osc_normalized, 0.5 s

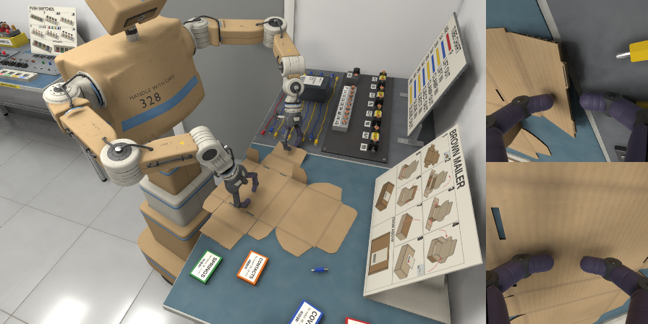R 484 -50 860, 25 32 -91, -8 95 30, 25, tips 0 -21 130, 0 21 130. L 483 223 860, 23 -38 -90, 9 93 -36, 25, tips 0 21 129, 0 -21 130. Base. Camera 895 -563 1643, -47 55 -69, 81 59 -8

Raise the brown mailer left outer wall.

[-0.001, 0.003, 0.000, 0.000, 0.000, 0.000, 0.53, 0.000, 0.000, 0.000, 0.000, 0.000, 0.000, -0.008, -0.242, 0.325, -0.368, 0.003, -0.100, 0.59, 0.000, 0.000, 0.000, 0.000, 0.000, 0.000, 0.000, 0.000, 0.000]
